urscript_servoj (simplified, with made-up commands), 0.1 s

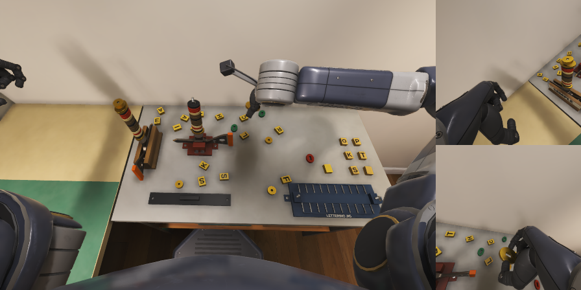R joints 34 94 -94 113 54 -86 109, 481 -97 979, 7 16 -99, 91 -41 0, 16, tips 17 24 107, 17 65 109, 6 45 63, -10 43 56, -22 42 51. L joints 85 74 -46 83 84 -96 -19, 419 499 1078, -1 -9 -100, -98 17 0, 26, tips 16 -19 107, 16 -75 108, 6 -44 74, -10 -40 66, -21 -39 59. Torso joints 566. Base. Head 1 60. Camera 100 3 1411, 50 1 -87, 2 -100 0
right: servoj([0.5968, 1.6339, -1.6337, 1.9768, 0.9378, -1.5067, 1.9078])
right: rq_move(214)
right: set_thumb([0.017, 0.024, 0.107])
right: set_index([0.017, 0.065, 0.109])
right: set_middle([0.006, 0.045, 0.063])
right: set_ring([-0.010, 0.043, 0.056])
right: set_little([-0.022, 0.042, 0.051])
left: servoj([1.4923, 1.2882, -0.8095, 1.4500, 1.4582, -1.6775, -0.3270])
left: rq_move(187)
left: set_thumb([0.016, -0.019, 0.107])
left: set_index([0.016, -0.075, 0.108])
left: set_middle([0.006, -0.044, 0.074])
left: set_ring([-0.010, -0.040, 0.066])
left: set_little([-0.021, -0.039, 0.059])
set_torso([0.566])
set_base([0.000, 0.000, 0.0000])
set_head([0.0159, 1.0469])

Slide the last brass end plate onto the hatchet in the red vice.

right: servoj([0.4947, 1.6938, -1.5486, 1.9365, 1.0289, -1.5194, 1.8247])
right: rq_move(255)
right: set_thumb([0.017, 0.032, 0.104])
right: set_index([0.019, 0.052, 0.103])
right: set_middle([0.006, 0.044, 0.063])
right: set_ring([-0.011, 0.043, 0.056])
left: servoj([1.4914, 1.2918, -0.8076, 1.4481, 1.4607, -1.6796, -0.3258])
left: rq_move(188)
left: set_thumb([0.016, -0.019, 0.108])
left: set_index([0.017, -0.075, 0.108])
set_torso([0.565])
set_base([0.000, 0.000, 0.0002])
